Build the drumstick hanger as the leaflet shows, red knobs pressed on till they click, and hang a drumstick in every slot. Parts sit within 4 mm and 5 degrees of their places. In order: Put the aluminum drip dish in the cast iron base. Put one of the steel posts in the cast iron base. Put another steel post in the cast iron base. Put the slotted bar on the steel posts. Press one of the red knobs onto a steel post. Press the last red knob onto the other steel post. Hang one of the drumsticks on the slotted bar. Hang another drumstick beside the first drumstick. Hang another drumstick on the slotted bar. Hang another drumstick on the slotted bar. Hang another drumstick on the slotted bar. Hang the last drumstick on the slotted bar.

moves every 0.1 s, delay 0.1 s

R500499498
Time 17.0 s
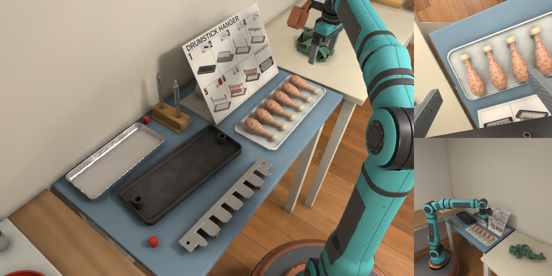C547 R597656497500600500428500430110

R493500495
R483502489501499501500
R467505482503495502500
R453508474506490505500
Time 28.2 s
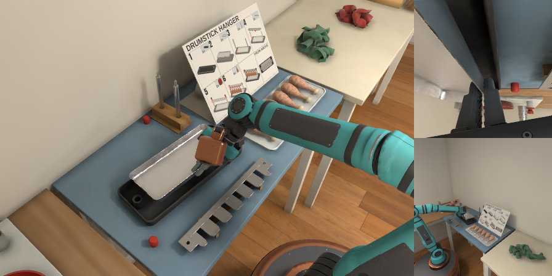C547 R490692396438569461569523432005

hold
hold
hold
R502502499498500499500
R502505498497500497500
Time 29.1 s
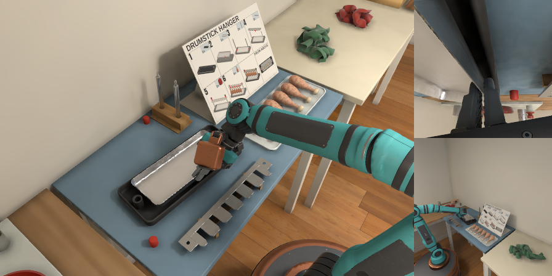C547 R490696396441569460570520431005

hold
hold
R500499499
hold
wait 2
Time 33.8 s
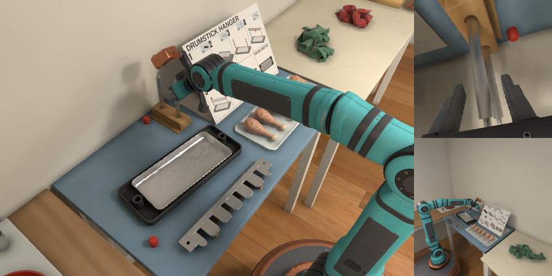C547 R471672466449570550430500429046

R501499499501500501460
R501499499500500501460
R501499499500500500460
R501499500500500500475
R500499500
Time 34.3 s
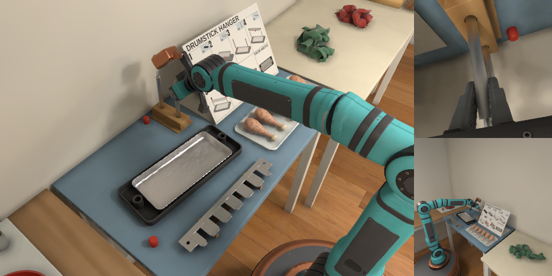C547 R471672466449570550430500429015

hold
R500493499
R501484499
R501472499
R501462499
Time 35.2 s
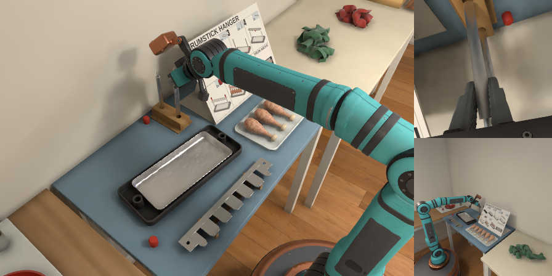C547 R471660466449570550430500429015

hold
R500487497500499500500
R498476491500498500500
R494466477500496500500
R489465461500493500500
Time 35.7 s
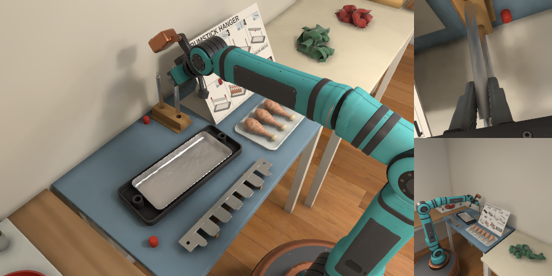C547 R470655464448570549431500428015

R485470447500491500500
R483478438500489500500
R482485435500488501500
R482490433500487501500
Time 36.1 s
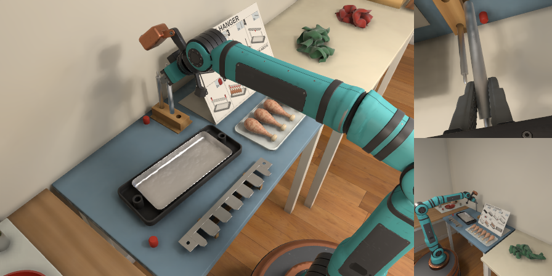C547 R465646447444570544438501421015

R482494432499487501500
R481496432499487500500
R481499432499487500500
R481502432500486500500
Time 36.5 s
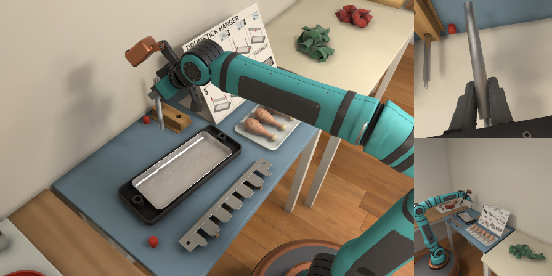C547 R459644425438570536450500413015

R482505431500486500500
R482507431500487500500
R482509432499487500500
R482513434499488501500
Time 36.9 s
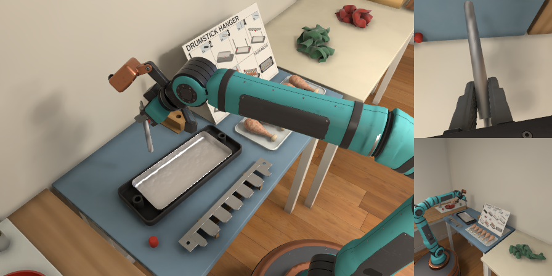C547 R453646403434570527464501407015

R483521437499488501500
R485527443499490501500
R490532458499493500500
R494530474
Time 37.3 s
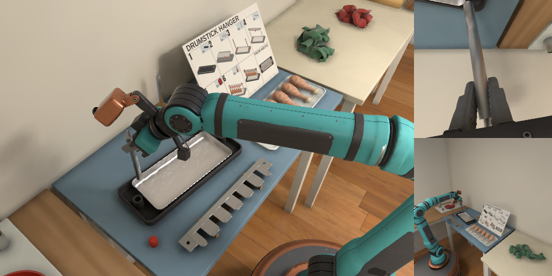C547 R447653383430570518475501403015

R498521488500498500500
R500511495
hold
hold
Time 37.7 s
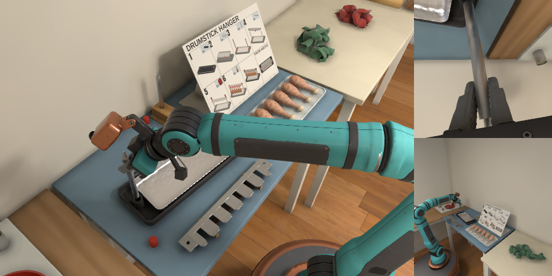C547 R446660378430570516478500402015

hold
R501504500
R502509500
R502514500
R502516500
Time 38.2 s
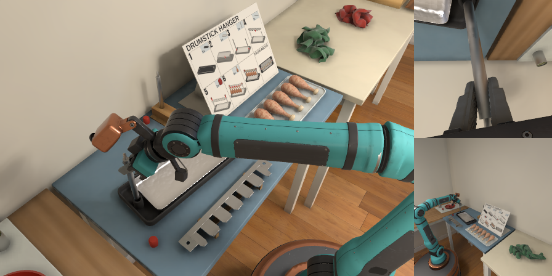C547 R446662378430570516478500402015

R502518500
R501519499
R501514499
R501507499
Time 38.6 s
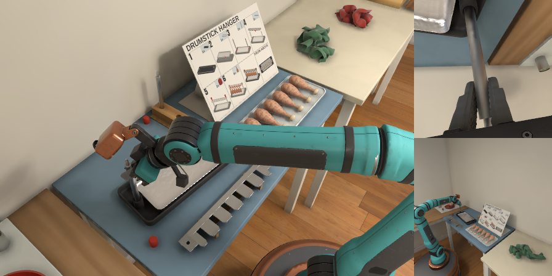C547 R446669378430570516478500402015

hold
R502499500499500500500
hold
hold
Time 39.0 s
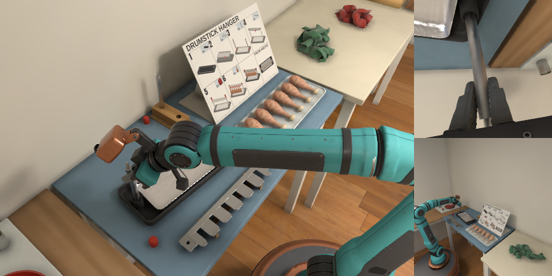C547 R446670378430570516478500402015

hold
R501501499
R501503499
R501506499
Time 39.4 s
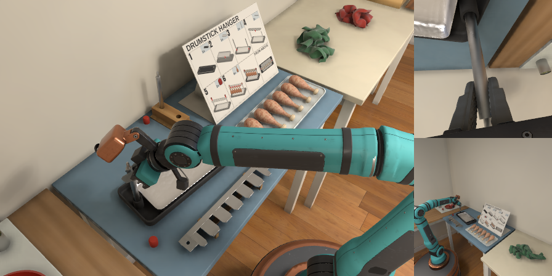C547 R446670378430570516478500402015

R501506499
hold
R501501499500500500529
hold
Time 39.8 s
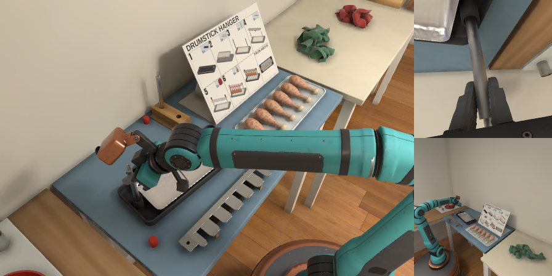C547 R446672378430570516478500402036

hold
hold
hold
hold
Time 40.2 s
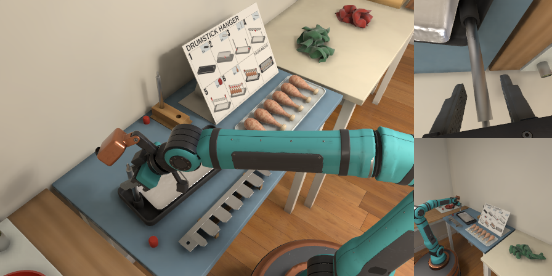C547 R446672378430570516478500402044

R510492498
R520485496
R531477496
R536473499500501500500
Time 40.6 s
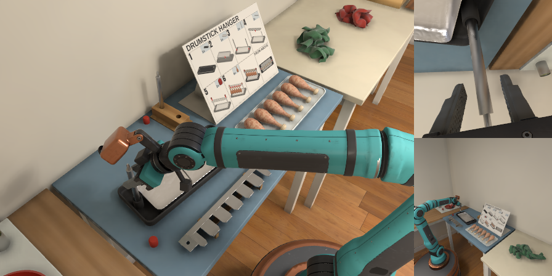C547 R451669377430570516478500402044

R538473514500503500500
R536476531499505499500
R532482548499507499500
R526487558500509499500
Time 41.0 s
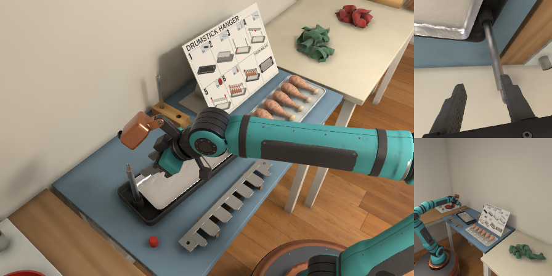C547 R464660388431570519472499404044

R521492564500510499500
R516495567501511499500
R513498569500511499500
R511500570501511500500
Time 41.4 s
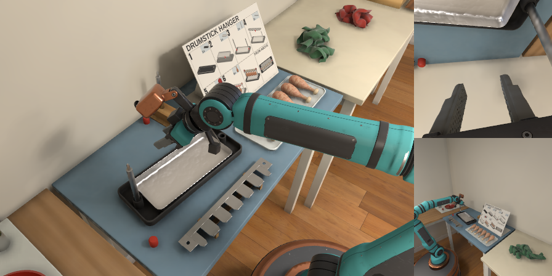C547 R469659407434571526463499407044

R509501570501511500500
R508502570501511500500
R506502570501511501500
R505503571501511501500
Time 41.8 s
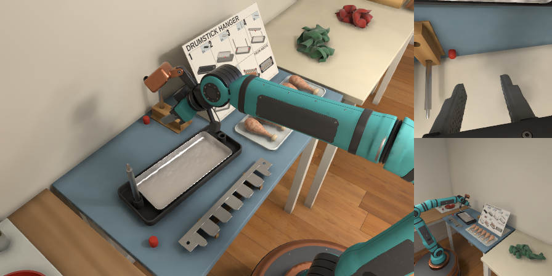C547 R471660430438571533452499412044

R503503571502511501500
R501505570502511501500
R496508568502510501500
R491510565502509501500
